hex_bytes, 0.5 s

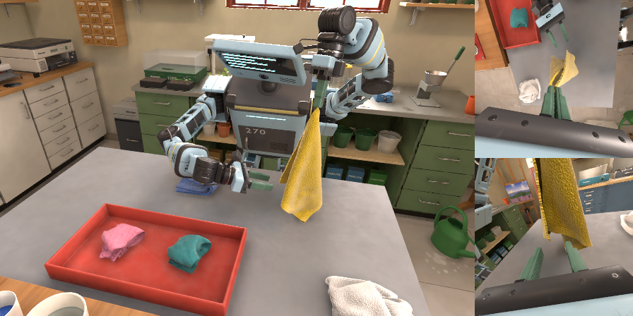R 109 545 783, 96 27 10, 10 -1 -99, 44. L 229 267 771, -12 97 -20, 55 24 80, 2. Base. Camera 1476, 1 50 86, 100 -2 0

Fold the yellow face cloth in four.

84D7E09D4800800800A12800800800800800800FDC800800800
